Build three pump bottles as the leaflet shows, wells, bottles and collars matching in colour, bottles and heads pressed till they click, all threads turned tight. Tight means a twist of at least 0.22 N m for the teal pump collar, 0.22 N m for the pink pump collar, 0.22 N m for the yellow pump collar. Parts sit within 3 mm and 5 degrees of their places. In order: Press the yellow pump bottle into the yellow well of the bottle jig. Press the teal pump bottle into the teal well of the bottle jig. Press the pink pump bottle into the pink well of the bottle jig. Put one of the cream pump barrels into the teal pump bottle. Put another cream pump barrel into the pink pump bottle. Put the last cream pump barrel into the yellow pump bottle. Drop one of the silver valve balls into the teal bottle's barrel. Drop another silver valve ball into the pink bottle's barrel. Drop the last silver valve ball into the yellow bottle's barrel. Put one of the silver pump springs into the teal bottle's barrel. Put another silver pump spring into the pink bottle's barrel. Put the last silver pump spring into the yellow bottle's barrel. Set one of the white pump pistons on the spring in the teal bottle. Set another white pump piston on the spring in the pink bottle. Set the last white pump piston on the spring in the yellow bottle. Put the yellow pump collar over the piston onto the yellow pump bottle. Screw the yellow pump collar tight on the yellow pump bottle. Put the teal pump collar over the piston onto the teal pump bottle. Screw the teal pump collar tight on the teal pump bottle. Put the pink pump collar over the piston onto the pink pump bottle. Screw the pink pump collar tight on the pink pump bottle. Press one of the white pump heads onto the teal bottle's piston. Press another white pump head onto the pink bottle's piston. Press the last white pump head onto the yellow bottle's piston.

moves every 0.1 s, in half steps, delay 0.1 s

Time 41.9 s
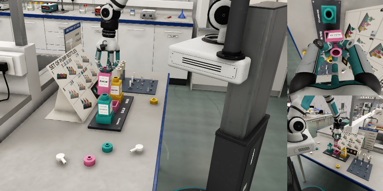C525 R457602540492599493451502587025t500481645i520493646m512518646r488516646l483495645e523461525

R532558522499512502500
R518540509
R508516502
R504500500
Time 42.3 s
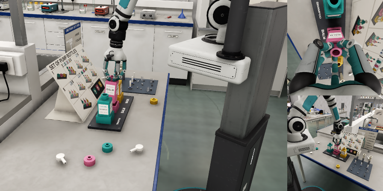C525 R464616545491599493458503591025t500481645i520493646m512518646r488516646l483495645e519466530

hold
Ri463518467m475466466l535506472
R502502501
R503508499502500501500
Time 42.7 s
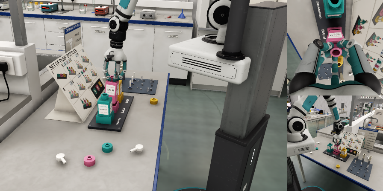C525 R464616545490599493458502591025t500481645i520493646m512518646r488516646l483495645e519466530

R504510497
R504510497
R504506500
R507502504
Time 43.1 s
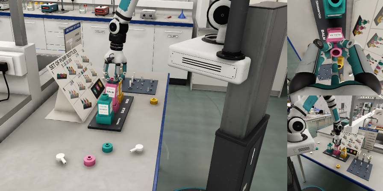C525 R464618545490599494458502591025t500481645i520493646m512518646r488516646l483495645e518467530

R511500506
R509498505
R503502499501500498500i464518469m476467467r528471468l535506473
R496508495507500492500
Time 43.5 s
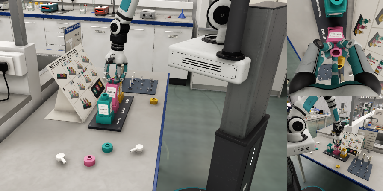C525 R465618546490599494458502591025t500481645i520493646m512518646r488516646l483495645e518467531

R490512490508500489500
R485512485509500487500
R490508490509500491500i464519468r528471467
R497502496505500496500i463519466m475466466
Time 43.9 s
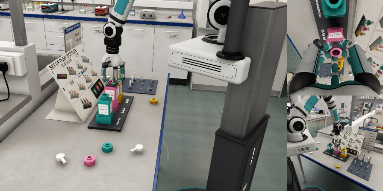C525 R462621543498600500458500591025t500481645i520493646m513518646r488516646l483495645e514470528

hold
R502498501
Ri463519467m476466467r528472468
R503500499
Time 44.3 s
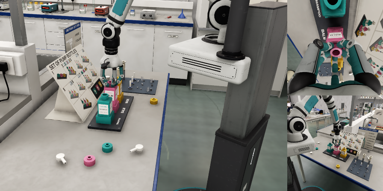C525 R462622543499600501458499591025t500481645i520493646m512518646r488516646l483495645e513471528

R503506499
R503514499
R502522501
R502524501
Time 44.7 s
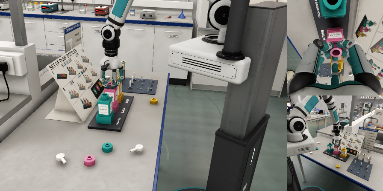C525 R462624543499600501458499591025t500481645i520493646m513518646r488516646l483495645e511472528

R502520501
R502520501t500528480i461513467r524468467l537511468
R502524501
R502526501t500529479m476466466r525467466l538511467
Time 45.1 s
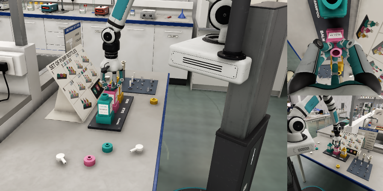C525 R462626543499600501458499591024t500481645i520493646m512518646r488516646l483496645e509475528

Ri461514466m475465466
R502520501m475465465r525467465l538511466
R504508502
R504500502t500530478
R502496501
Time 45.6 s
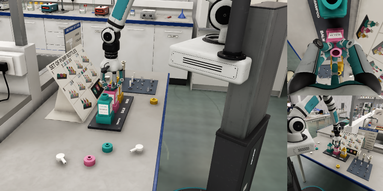C525 R462626543499600501458499591024t500481645i519493645m512518646r487515645l483496645e510475528

R502492501
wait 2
R502496501
R502498501t500524485i468512476m480472476r521473476l531509476
Rt500508496i488504494m492489494r508490494l512503494
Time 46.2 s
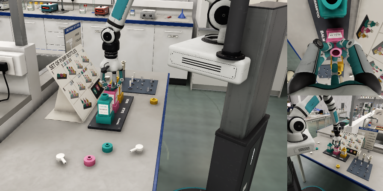C525 R462626543499600501458499591024t500481645i519492645m512518646r487515646l483496645e510474528

Rt500499500i500500501m500500501r500500501l500500501
Ri501500500m500501500r500500499l500500499
Rt500500499m500500499r500500499l500500499
Rt500500499i500500499m500500499r500500499
